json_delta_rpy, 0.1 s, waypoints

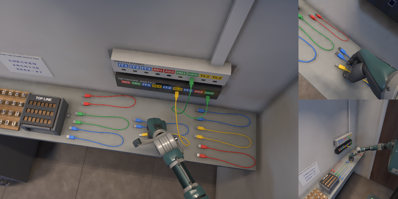R 584 -152 866, -5 17 -98, 97 26 -1, 14, tips 15 26 125, 15 67 126, 7 44 74, -10 40 66, -21 40 59. Base. Camera 247 -204 2076, 38 6 -93, 16 -99 0

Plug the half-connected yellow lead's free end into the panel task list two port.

{"arm": {"position": {"x": -9.6, "y": 11.1, "z": 0.1}, "grip": 0.14, "thumb": {"thumb_x": 0.2, "thumb_y": 0.0, "thumb_z": 0.0}, "index": {"index_x": -0.1, "index_y": 0.2, "index_z": 0.0}, "middle": {"middle_x": -0.1, "middle_y": -0.9, "middle_z": -0.9}, "ring": {"ring_x": 0.0, "ring_y": 0.1, "ring_z": 0.2}, "little": {"little_x": 0.2, "little_y": 0.0, "little_z": 0.1}}, "base": {"forward": -0.2, "left": 0.9, "turn_left": 0.0}}
